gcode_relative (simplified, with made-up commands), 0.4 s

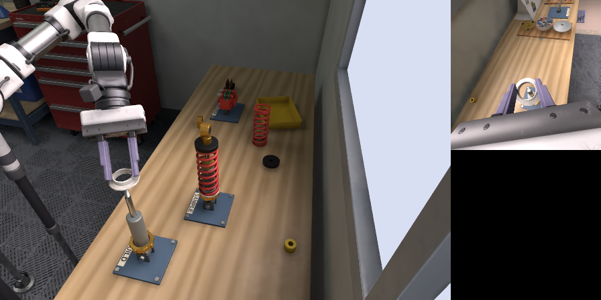R 613 -242 290, 8 -70 -71, -99 -12 0, 38. Base. Camera 765 -669 678, 8 77 -63, 99 -11 0

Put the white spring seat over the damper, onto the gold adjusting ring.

G91 G1 X-1.2 Y-4.4 Z-20.9 A0.0 B0.0 C0.0 S28.3
